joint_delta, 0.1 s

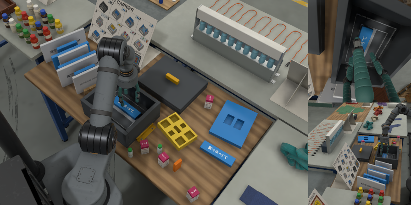R joints -43 -4 53 94 -10 38 52, 455 405 105, 0 1 -100, -26 -97 -1, 70. Torso joints 814. Base. Camera 20 -419 1345, 34 48 -81, 83 -56 2

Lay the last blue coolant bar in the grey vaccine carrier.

R531505430536489541450500 B500500500
